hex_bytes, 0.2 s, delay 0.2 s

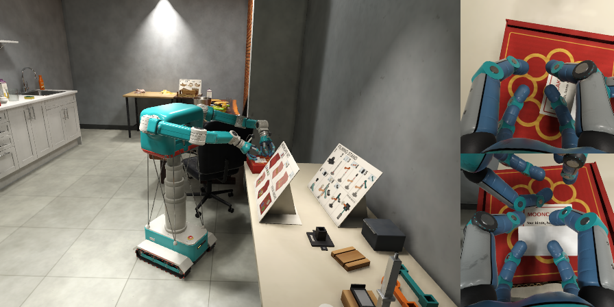R 199 617 1775, 82 57 6, -36 59 -72, 40, tips 0 -26 123, 26 0 123, 0 27 123, -27 0 123. L 272 602 1763, 19 77 -61, -51 -45 -73, 31, tips 0 22 123, 22 0 123, 0 -22 123, -22 0 123. Base. Camera 700, 1 32 95, 100 -3 0

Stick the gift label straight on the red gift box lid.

8068137D27EF80C810AF5800800800800800800800800800800800800800800800800800800C21800800800800800800800800800800800800800800800
